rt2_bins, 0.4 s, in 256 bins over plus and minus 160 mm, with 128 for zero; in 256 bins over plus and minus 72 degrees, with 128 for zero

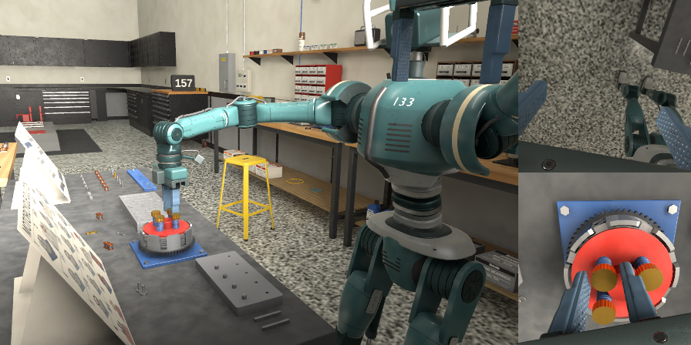R 559 -320 993, 0 1 -100, -23 97 0, 31. L 435 408 1360, 0 0 -100, 0 -100 0, 110. Base. Camera 836 738 1355, -45 -86 -23, -89 46 1

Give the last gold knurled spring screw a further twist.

0 128 128 128 128 128 129 255 128 128 128 128 128 128 0 128 128 128
